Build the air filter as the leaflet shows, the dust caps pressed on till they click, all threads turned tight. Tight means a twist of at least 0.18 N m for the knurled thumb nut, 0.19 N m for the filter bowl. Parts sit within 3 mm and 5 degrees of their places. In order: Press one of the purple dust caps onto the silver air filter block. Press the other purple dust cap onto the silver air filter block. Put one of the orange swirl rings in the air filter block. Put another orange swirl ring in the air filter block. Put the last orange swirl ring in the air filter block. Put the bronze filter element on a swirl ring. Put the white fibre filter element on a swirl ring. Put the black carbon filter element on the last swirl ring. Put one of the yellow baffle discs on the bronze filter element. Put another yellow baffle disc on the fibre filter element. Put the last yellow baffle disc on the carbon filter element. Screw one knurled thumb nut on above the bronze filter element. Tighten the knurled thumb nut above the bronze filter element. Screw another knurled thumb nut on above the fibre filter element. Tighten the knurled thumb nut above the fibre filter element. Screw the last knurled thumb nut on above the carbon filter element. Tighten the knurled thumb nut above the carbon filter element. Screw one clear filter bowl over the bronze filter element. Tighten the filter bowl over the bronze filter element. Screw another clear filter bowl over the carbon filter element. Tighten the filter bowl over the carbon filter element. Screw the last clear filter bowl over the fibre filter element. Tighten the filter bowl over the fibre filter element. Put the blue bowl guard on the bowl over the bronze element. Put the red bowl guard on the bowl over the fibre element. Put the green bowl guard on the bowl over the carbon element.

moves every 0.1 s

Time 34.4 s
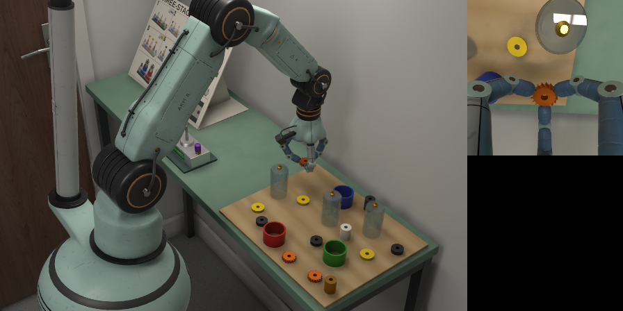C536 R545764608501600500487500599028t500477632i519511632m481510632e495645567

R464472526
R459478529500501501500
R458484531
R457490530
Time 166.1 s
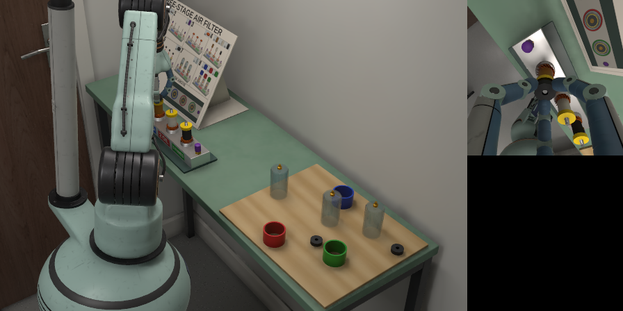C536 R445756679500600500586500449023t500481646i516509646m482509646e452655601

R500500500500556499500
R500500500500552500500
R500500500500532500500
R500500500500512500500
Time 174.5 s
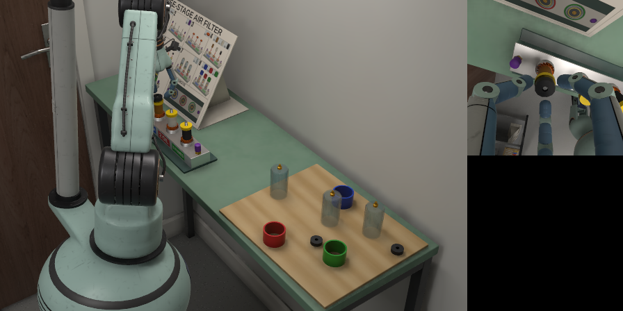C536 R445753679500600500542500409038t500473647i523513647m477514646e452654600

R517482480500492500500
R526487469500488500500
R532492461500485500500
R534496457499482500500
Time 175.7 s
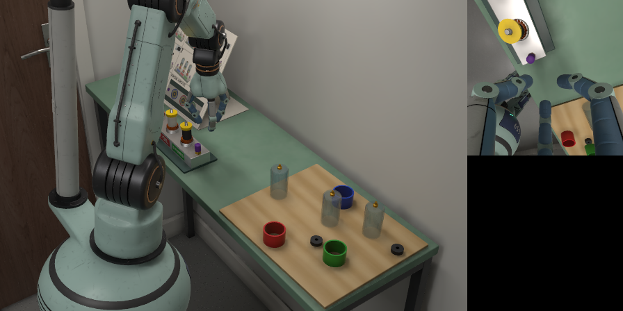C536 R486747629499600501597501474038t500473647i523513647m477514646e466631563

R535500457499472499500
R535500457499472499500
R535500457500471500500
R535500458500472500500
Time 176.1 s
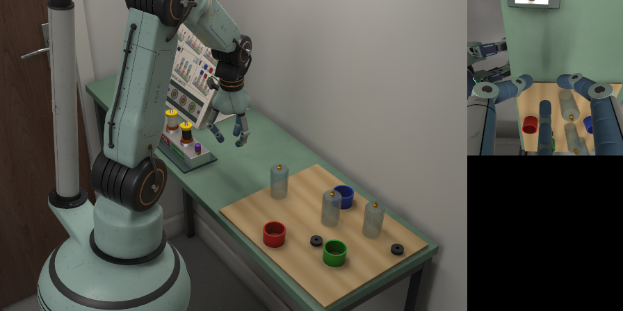C536 R502748610499600501599500517038t500473647i523513647m477514646e467628553

R535500458499472500500
R536500458499472499500
R535501458499473499500
R535501458499473499500
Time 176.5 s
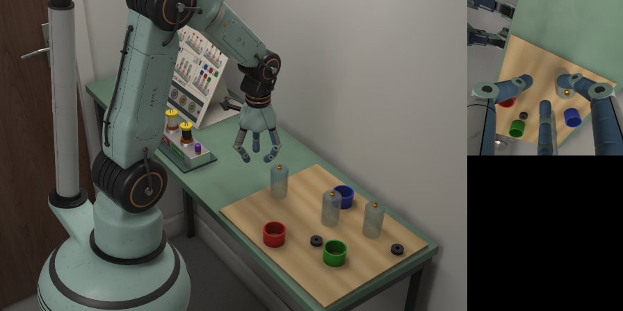C536 R517748591500600501583500555038t500473647i523513647m477514646e468627548

R535502458499473500500
R535505459500475500500
R536509459500476499500
R536513459499477499500
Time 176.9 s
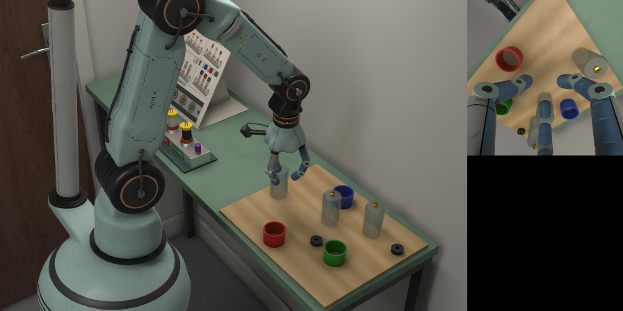C536 R532750573499600501557499582038t500473647i523513647m477514646e474628546

R534517460499478499500
R532523463499480499500
R528529467499482499500
R522535475499485499500
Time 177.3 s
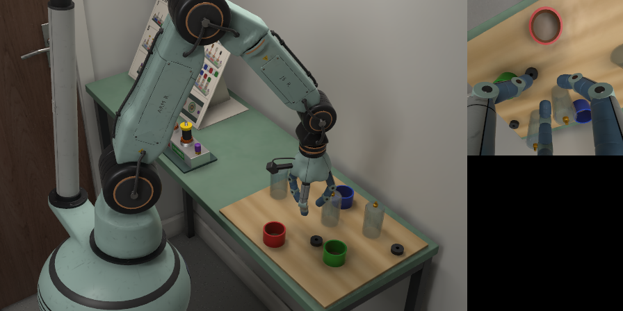C536 R545759556500600501529500596038t500473647i523513647m477514646e487633545

R515539483500488500500
R509531492500492500500
R504521496499495499500
R500510499499497499500
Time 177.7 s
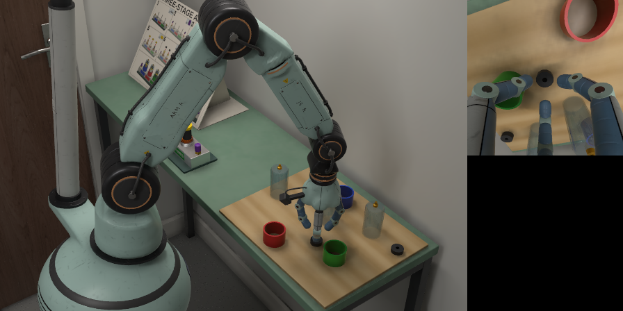C536 R550773551499600500516500599038t500473647i523513647m477514646e499640545

hold
R500501501
hold
hold
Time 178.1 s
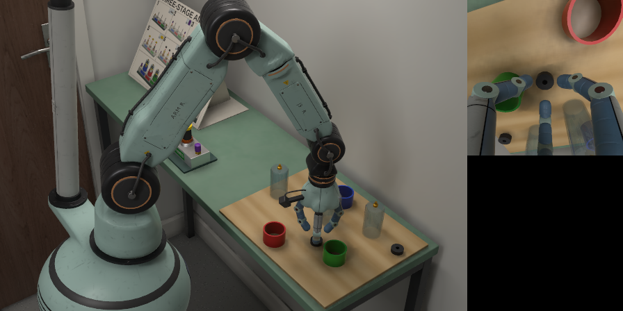C536 R550774551500600500515500599038t500473647i523513647m477514646e499640545

hold
R501502500
R501506500
R501512500
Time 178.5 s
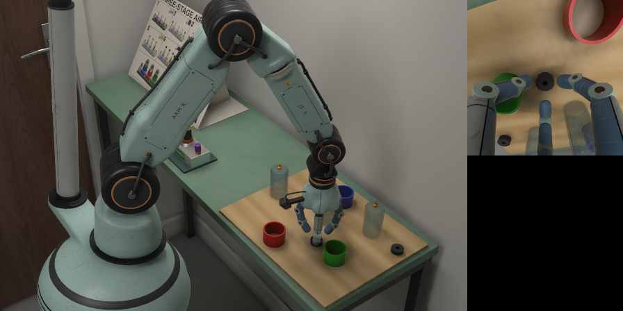C536 R550775551500600500515500599038t500473647i523513647m477514646e500641545

R501515500
R500512500
R500508500
hold
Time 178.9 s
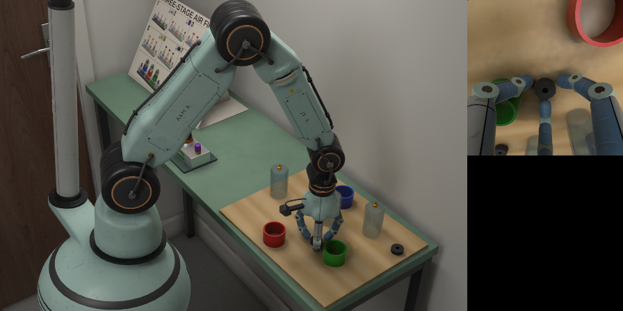C536 R550780551500600500515500599038t500473647i523513647m477514646e504644546

hold
R500500500
hold
Rt500505500i495497500m504498500
hold
Rt500505500i495497500m504498500
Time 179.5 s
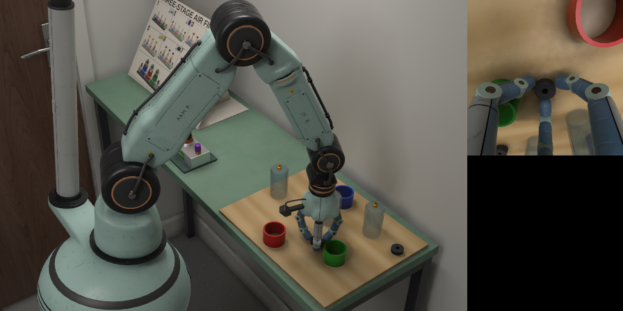C536 R550780551500600500515500599030t500477647i520511647m479512646e504644546

Rt500505500i495497500m504497500
Rt500505500i495497500m504497500
Rt500501500i499499500m504497500
Rt500505497i493496496m505497497
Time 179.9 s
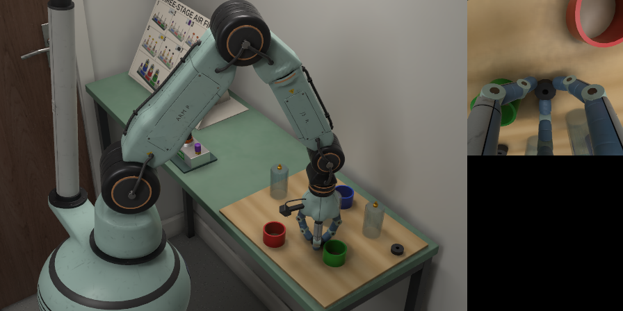C536 R550780551500600500515500599026t500479647i518510648m481511647e504644546

Rt500510495i487493493m511493494
R500499500t500514494i482490490m516491491
R500494500
R499486500500498500500
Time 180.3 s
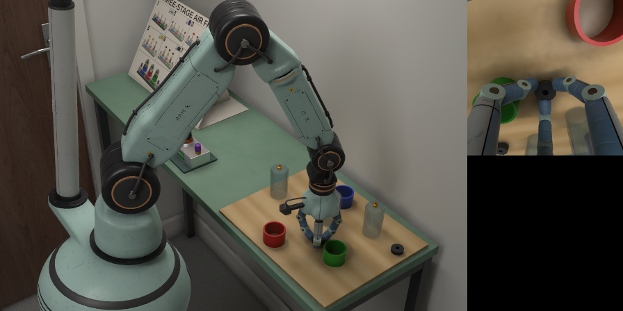C536 R550778551500600500515500599023t500481646i516510647m482510646e503644546

R497473503500493500500i484490491
R495462507500487500500
R489457514500482500500
R483459520500479500500
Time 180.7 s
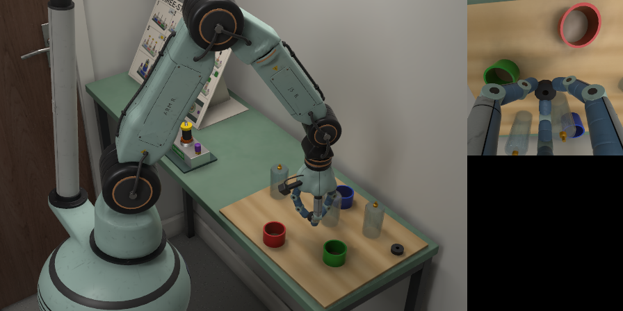C536 R546762556501600500493500600023t500481646i516509647m482510646e491636545

R477465527500475500500
R472471533501473501500
R470478536501471501500
R469484537500470501500
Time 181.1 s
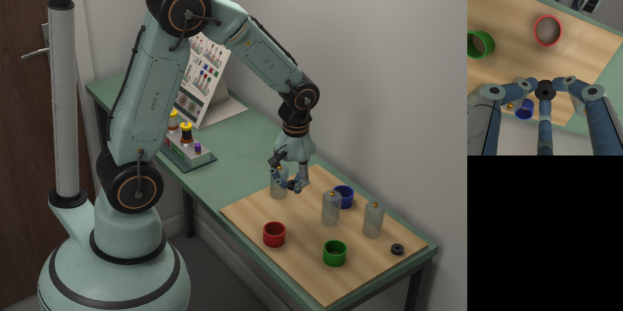C536 R534750570501600500453501589023t500481646i516509647m482510646e476629545

R468488539500468501500
R467492540500467501500
R466495540501466501500
R466497541501464501500
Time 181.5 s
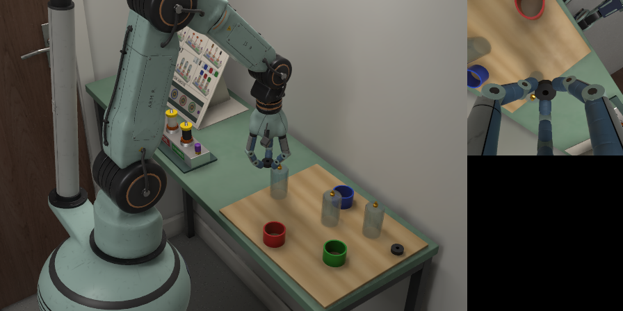C536 R520747587501600499417501555023t500481646i516509647m482510646e469627546

R467499540501464501500
R466500541501463501500
R466501541501463501500
R466501541500464501500
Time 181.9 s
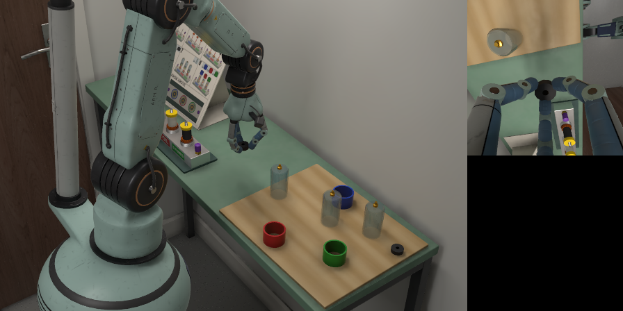C536 R505746605501600500400501503023t500481646i516509647m482510646e467627550

R466501541500464501500
R467501541501464501500
R466501541501465502500m516492492
R466501541501466502500
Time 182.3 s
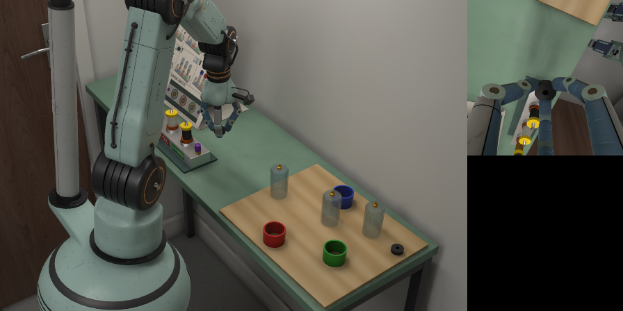C536 R490746622501600499412500452023t500481646i516509647m482511646e466629558

R466501541501467501500
R467501541501469501500
R466501541501470501500
R466501541501472501500
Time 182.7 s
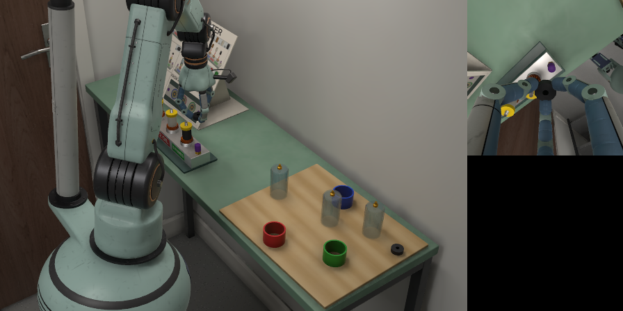C536 R477746638501600500439500421023t500481646i517509647m483511646e464633569

R466501542500473501500
R467502541500476501500
R468502539501480501500
R471501534501483501500
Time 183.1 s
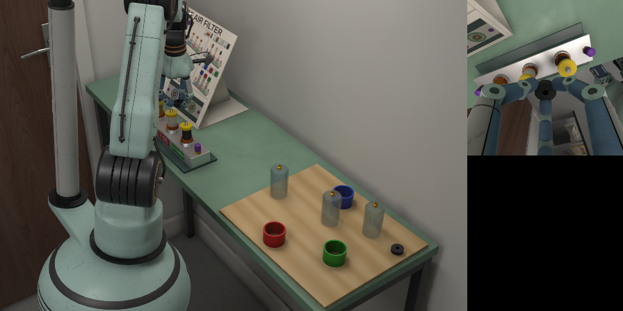C536 R461747657500600499474499403023t500481646i517509647m483511646e460639581

R479500525501489500500
R488501515501494500500
R495500507
hold
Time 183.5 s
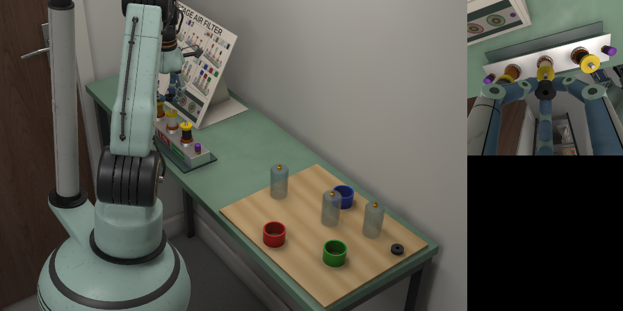C536 R456747662501600500483500401023t500481646i517509647m483511646e457642587

R500500500
hold
hold
R500503500
R501506500
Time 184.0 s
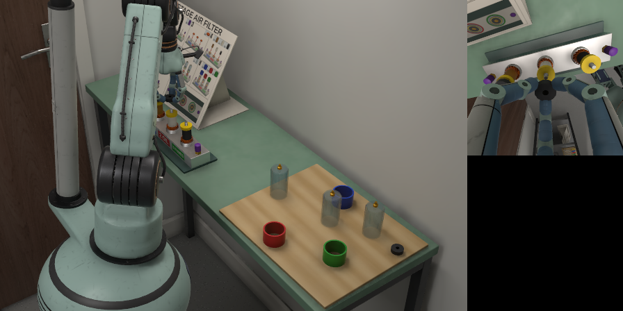C536 R456748662500600500483500402023t500481646i517509647m483511646e457642587

R501511500
R501514500
R500513500i483492491
R500511500
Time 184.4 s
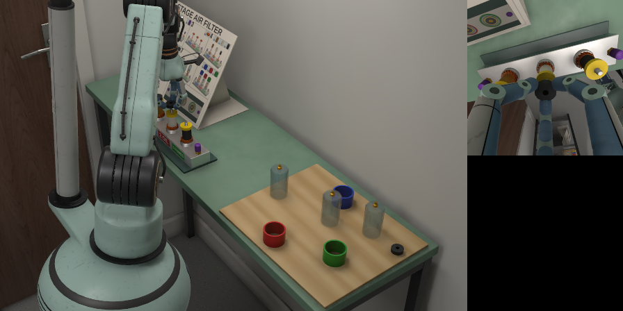C536 R456753663500600500483500402023t500481646i516510647m482511646e457644589

R500508500
R500505500
hold
hold
R500500500
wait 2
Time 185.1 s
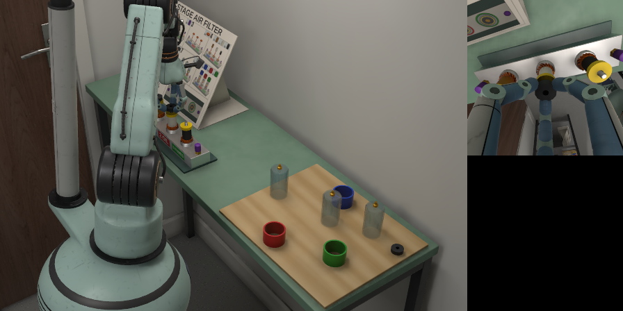C536 R456755663500600500483500402023t500481646i516510647m482511646e458645590

R500502500
R500504500500504500500
R500503500500523499500
R500501500500544499500
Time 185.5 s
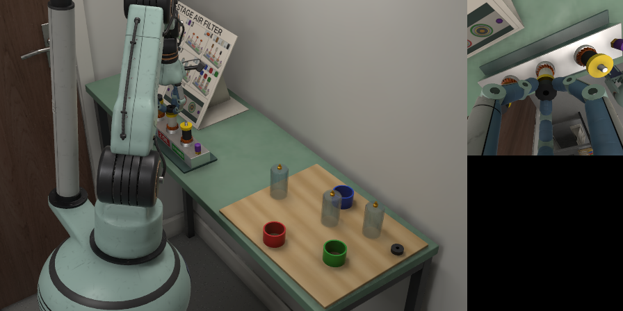C536 R457756662501600500460501408023t500481646i517510647m483512646e457645590

R500501500500553500500
R500501500500555500500
R500501500500555499500
R499501500500555499500
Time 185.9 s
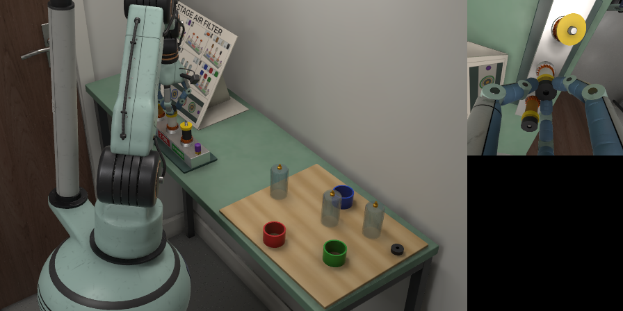C536 R457756662501600500409501458023t500481646i517509647m483512646e458645590

R499501500500556500500t500511495m515489491
R499501500500555500500
R499501500500557499500
R499501500500557499500
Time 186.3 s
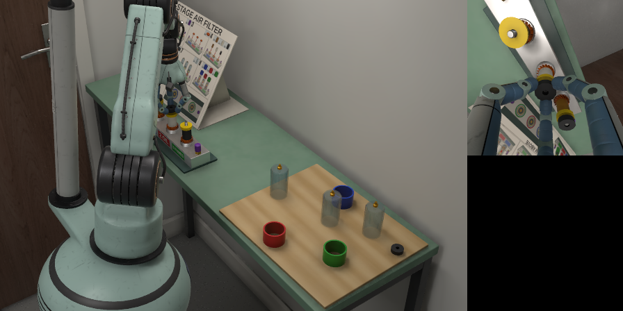C536 R456756662501600499413501549023t500481646i517509646m483511646e457645590

R499501501500555500500i481494491m514490492
R499501501500556500500
R499501501500555500500
R499501501500555500500
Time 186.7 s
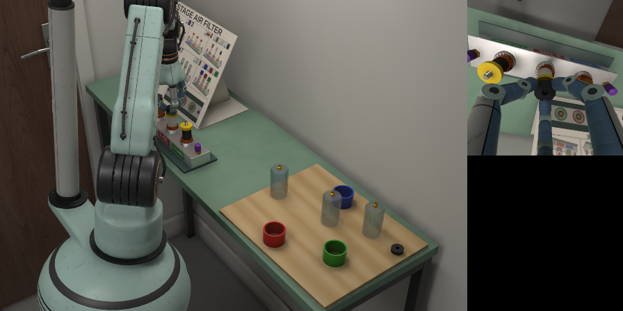C536 R456756662500600499478501597023t500480646i516509646m482510646e458645590

R500501501500555500500
R500501501500556499500
R500501501500556499500
R500501501500555499500
